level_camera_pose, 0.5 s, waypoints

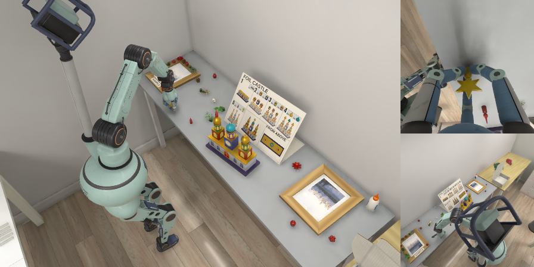R -323 1452 1487, 0 100 -2, 99 0 -11, 10, tips 0 -11 145, 12 6 145, -12 7 146. Base. Camera 1474, -8 75 65, 99 10 0
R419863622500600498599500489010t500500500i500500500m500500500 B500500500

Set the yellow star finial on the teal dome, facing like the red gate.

R424843610500600498600500505000t500515492i479492487m520489487
